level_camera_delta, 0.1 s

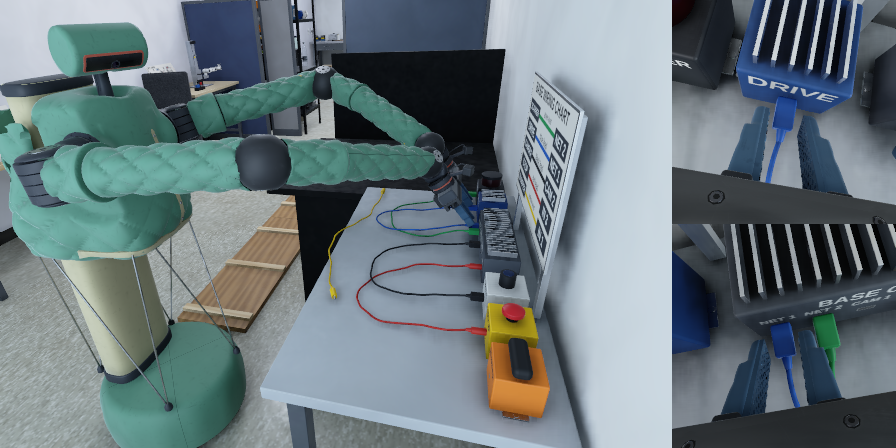R 358 536 1038, 60 78 -16, -26 0 -97, 25. L 388 531 1157, 59 79 -16, -26 0 -97, 25. Base. Camera 586, -2 46 89, 100 4 0

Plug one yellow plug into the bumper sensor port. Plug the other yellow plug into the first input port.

R475481496500502500500 L479480517500496500501 B500500500
